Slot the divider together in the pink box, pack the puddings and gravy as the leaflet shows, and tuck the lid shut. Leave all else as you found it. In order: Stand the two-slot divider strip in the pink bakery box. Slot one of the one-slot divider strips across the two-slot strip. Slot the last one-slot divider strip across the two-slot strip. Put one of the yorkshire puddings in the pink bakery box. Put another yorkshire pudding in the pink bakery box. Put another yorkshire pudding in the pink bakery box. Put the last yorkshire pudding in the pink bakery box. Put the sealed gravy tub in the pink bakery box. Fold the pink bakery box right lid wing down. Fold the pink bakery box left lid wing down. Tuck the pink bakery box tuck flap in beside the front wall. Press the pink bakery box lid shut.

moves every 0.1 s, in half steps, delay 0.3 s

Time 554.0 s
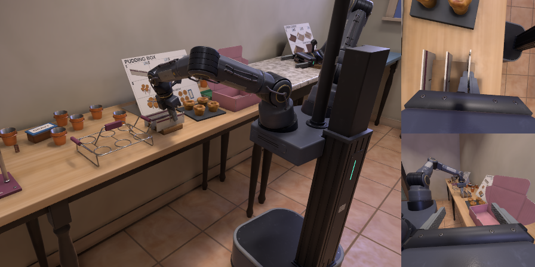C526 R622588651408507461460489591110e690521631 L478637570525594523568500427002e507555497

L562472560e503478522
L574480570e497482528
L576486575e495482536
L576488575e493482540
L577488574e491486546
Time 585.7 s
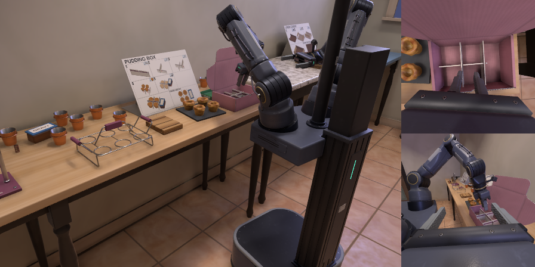C526 R623588651408507461460489591110e690521631 L560621653481594528584501555033e535531581

L425494421498534499500
L423494420496534499500
L424498423496534499500
L427502428498534499500
L443518448498526499500
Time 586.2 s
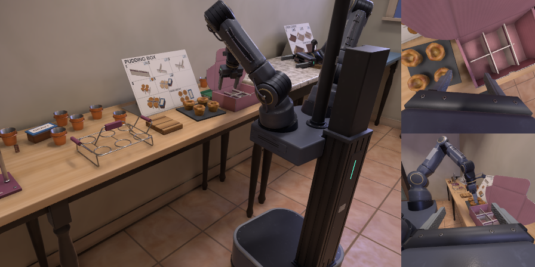C526 R623588651408507461460489591110e690521631 L540620633492595530597500526075e522526554

L468544475498516499500e470526488
L489550496e470530513
L496528501
hold
hold
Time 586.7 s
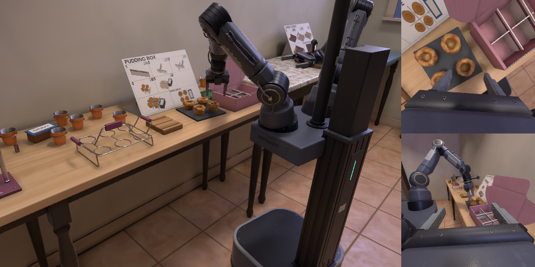C526 R623588651408507461460489591110e690521631 L526626620499596529600500504075e516528537

hold
hold
hold
L499500497
hold
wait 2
